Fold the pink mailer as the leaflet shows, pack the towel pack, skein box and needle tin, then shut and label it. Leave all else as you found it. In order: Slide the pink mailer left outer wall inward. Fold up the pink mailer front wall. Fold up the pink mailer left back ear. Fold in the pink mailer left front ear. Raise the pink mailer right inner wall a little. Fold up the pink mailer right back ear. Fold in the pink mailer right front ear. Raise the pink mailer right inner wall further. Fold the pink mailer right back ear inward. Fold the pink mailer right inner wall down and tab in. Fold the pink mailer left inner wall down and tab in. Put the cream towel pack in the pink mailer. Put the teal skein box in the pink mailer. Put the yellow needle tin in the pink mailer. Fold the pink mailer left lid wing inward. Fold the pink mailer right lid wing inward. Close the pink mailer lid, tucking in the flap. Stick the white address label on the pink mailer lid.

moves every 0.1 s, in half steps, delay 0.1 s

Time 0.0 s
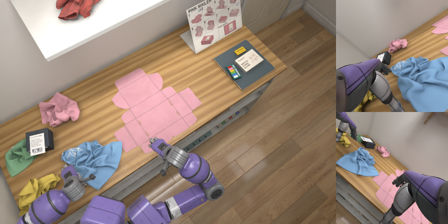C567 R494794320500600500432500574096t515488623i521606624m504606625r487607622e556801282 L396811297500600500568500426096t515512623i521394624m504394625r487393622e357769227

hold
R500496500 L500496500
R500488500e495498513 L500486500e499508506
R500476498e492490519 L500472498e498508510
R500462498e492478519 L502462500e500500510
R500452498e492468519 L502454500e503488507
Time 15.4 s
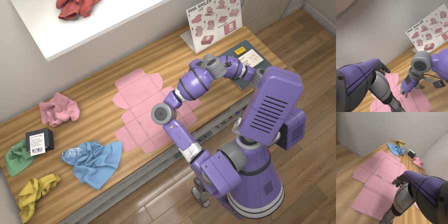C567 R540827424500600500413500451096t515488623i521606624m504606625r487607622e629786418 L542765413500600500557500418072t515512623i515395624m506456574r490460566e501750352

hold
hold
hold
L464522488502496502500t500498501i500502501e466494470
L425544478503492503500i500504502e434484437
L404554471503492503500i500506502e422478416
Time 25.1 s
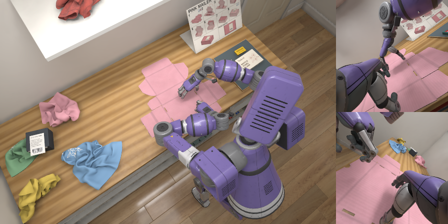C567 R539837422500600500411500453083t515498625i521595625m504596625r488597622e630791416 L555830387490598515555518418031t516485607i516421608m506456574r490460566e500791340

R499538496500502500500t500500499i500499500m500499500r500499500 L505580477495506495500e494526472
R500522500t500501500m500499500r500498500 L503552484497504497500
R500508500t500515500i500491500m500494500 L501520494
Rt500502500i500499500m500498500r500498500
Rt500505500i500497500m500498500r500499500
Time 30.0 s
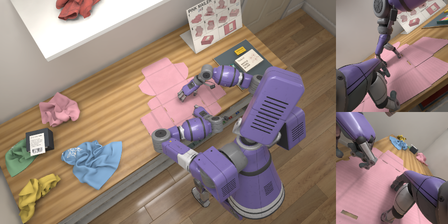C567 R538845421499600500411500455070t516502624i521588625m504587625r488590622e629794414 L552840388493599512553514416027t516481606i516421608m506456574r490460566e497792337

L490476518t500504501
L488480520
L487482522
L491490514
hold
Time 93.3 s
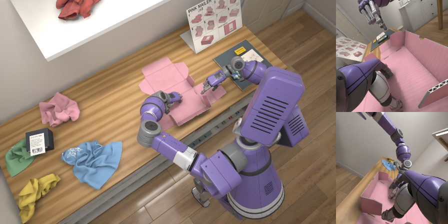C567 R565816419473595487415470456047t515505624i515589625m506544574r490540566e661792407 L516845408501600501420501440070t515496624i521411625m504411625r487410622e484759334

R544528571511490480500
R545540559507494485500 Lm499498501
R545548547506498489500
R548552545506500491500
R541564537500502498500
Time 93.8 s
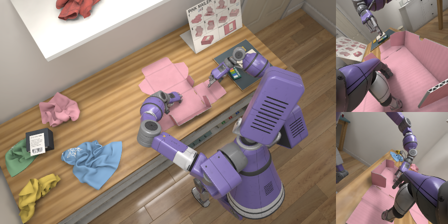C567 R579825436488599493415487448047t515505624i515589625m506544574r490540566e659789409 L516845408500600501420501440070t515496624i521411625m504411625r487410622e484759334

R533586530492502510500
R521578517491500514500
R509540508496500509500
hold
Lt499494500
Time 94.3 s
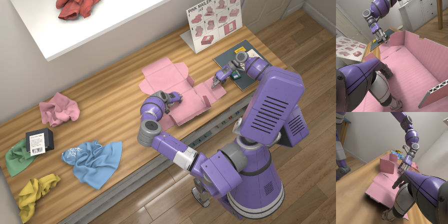C567 R585840440482598489416479450047t515505624i515589625m506544574r490540566e659794406 L516845408500600501420501440070t515496624i521411625m504411625r487410622e484759334

hold
R496510501
R492522500500500498500
R481524494 Lt499495501
R466514485
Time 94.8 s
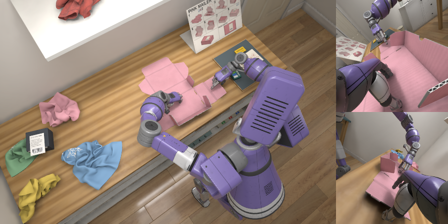C567 R583843440483598490416480450047t515505624i515589625m506544574r490540566e658795406 L516845408500600501420501441070t515496624i521411625m504410625r487410622e484759334

R463500482 Lm500498502
R470488489 Lm500498502
R475470495
R477454493 Lt499495500
R477442491t498505501
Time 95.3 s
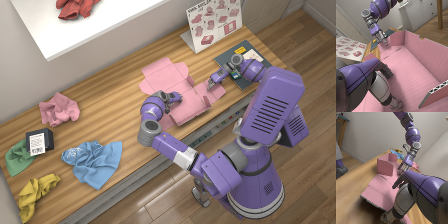C567 R577837436483598490416480450050t516501624i515589625m506544574r490540566e656795407 L516845408500600501420501440070t515496625i521411625m504411625r487410622e484759334

R477440491t498505500
R468436485501498496500t498505500
R454430476504498489500
R434430463509500486500 Lm499498502
R420436454510500484500
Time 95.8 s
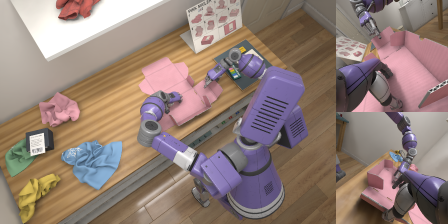C567 R567821431489599493415487449046t515505624i515589625m506544574r490540566e651791412 L516845408500600501420501440070t515496625i521411625m504411625r487410622e484759334

R409450448507500485500
R403466446506500489500
R405486447t500501500
R414500451500500502500
R434512463494500509500
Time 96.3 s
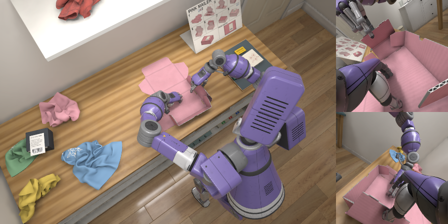C567 R545813417497600498414496448046t514505624i515589625m506544574r490540566e631791416 L516845408500600501420501440070t515496625i521411625m504411625r487410622e484759334

R454516476491500514500e484520490
R489506496493500513500t501501500e509510496
R522488513497500505500
R545470526500500500500 Lm499498501
R551464531501500496500 Lt500495499
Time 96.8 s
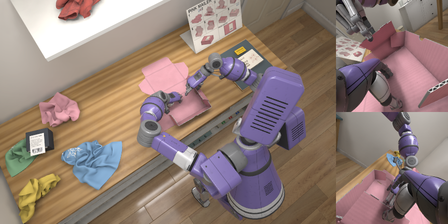C567 R544811416490599494415488449046t515505624i515589625m506544574r490540566e633792415 L516845408500600501420501441070t515496625i521411625m504411625r487410622e484759334

R548460545503500495500t501501500i500499500
R538456561504500493500t500509500i500491500m500500499r500500499
R515474573509498496500t500510500m500500497r500500497 L499506496t500495500
R488508575518498500500t500511500i500490500 L499478496
R468534571524496503500t500501500i500499500m500500501r500500501 L524468493t500500501
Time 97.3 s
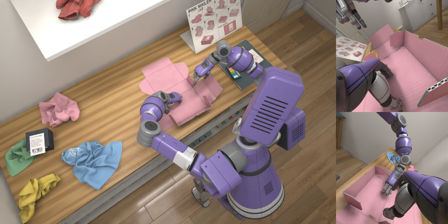C567 R550805431493600501415494447032t515515624i515580625m506544572r490540564e634785418 L516844407500600500419500441067t515492624i521411625m503409626r487410622e483758333

R462540570527496506500t500504500i500494500m500500502 L563474485t500503501m501501500
R465540568527496508500t501512498i501486498m500500499r500500499 L591494475t500504500m501502499
R464542570529496508500t500501500i500497500m500500501r500500501 L600498472
R472544553521498507500t501510499i501490499m500500499r500500499 L572510481
R484548527t499496501i499502501m500500502r500500502 L537524490t500501500
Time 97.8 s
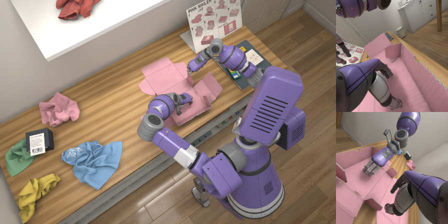C567 R542814449487597522417501444022t515521624i516572625m506543573r490540565e626786418 L535841402500600500420500441070t515495624i521411625m504411625r487410622e487748338

R495552505504500501500t500499500 L509532498
R498552500t500504499i500496499m500500501r500500501 L500528500
R500540500t500501500i500501500 L500524500
Ri500501500 L498526498
R500506500 L497528497
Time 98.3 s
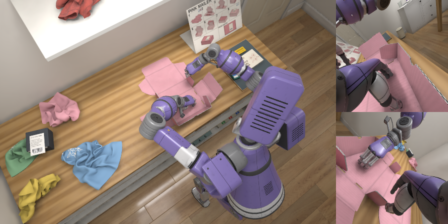C567 R541824450486596524417502444019t515523624i515570625m506543574r490540566e626790416 L536845402500600501420501441070t515497624i521412625m504412625r487411622e488751340

Lm499498501
L497528495t500498500i500498500m499497501
Lt500498501i500498501
Lt500497501m499496502
R499514504t500501500i500498500
R501538506t501509498i501491498m500500499r500500499 Lt500497501i500497500m499496501
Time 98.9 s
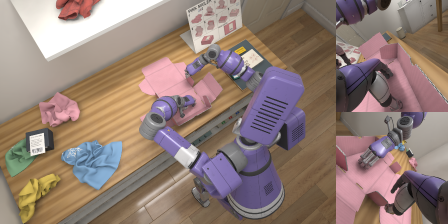C567 R541825449486596524417502444020t515522624i515571625m506543574r490540566e626790416 L536845402501600501420501441070t515497624i521412626m504412625r487411622e488751339

R501554504500500502500t500502500i500498500m500500501r500500501
R499554504t499503500i499497500m500500501e504514493 Lm499495501
R500540502t499500501i499499501r500500501
R499518504t500502501 Lt500497500
Rt500501500i500499500 Lm499495501
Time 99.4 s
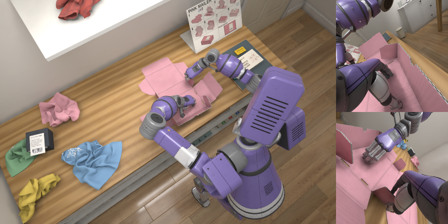C567 R541835450485596523417501444013t515527624i515566625m506543574r490540567e627793414 L536845402500600500420500441069t515496625i521412626m504412625r487411622e488751340

Rt501512497i502487496m500500498r500500498 Li501496499m499494501
Rt500502500i500497500m500501500r500500499
Rt500502501i500498501
Rt499499502i499502502m500500501r500500501 Lt500496500i500501500
R498502502t500502501i500497501 Lm498493502
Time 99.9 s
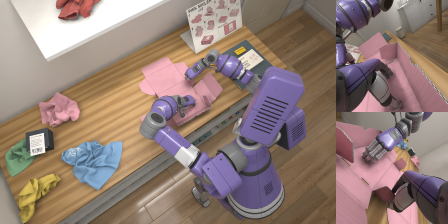C567 R541836450485596524417501444006t515531624i516561625m506544574r490540565e626793414 L536845402500600500420500441072t515497624i522408625m504412624r487411622e488751340

Rt500505500i501495500 Li499503500
Rt500506500i501494500 Li499503501
Rt500506500i501493500 Li499503501m498493503
Rt500505500i501494500 Lt500495501i500503501m499492503
Rt500506499
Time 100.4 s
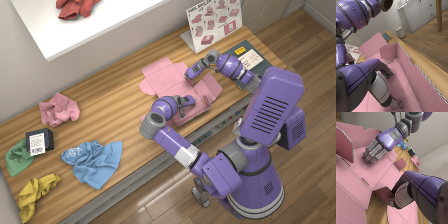C567 R541835450485596524417501444000t515538625i516555626m506543574r490540566e626793414 L536845402500600501419501441071t515497624i521409625m504412625r487411622e488751339

Rt501511496i502488496m500500499r500500499 Li500503500
Rt502524489i504476488m500500497r500500497
Rt505535481i507466479 Lm498491502
Rt505536480m500500497r500500497
Ri507465479m500500497r500500497 Lt500495500
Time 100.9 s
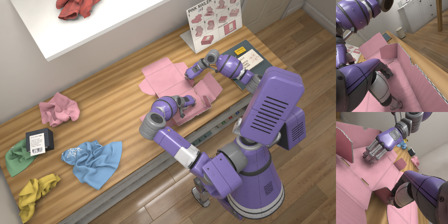C567 R541836450485596524417501444000t516540624i517552625m506544572r490540563e626793414 L536845402500600501420501441069t515496624i521412626m504412625r487411622e488751340

Rm500500497 Lm498490502
Rm500500497r500500497
Lt500494501
R502498500500498498500t504534482m500500497r500501497 Li499500500m498490502
R505492495 Li499500500
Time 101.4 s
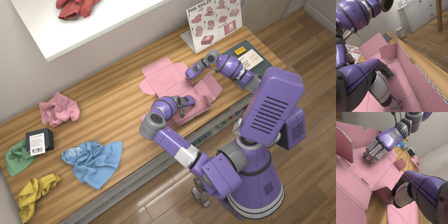C567 R541836449485596524417501444000t515541624i517552626m506544568r490540559e626793414 L536845402500600501420501441069t515496624i521412626m504411625r487411622e488751339

R511488488 Li500499500m498490502
R514486481m500500497r500501498 L498530498
R518484475 Lm498489502
R519486469
R522490466t505534482i508464478m500501499r500501499 Lt499495500
